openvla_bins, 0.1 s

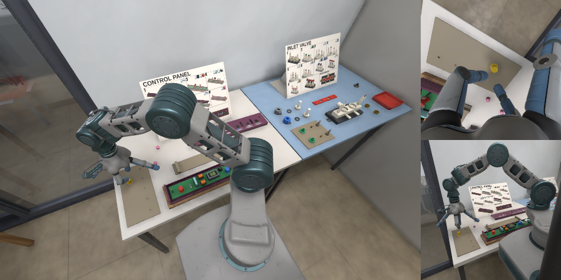R -339 136 746, 0 61 79, -15 -78 61, 24, tips 0 -21 157, 124 0 138, 0 22 157, -124 0 139. Base. Head -23 52. Camera 758, 0 -61 -79

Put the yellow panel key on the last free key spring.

127 129 129 128 128 128 38 128 128 128 128 128 128 128 128 128 128 128 128 128 128 128 128 128
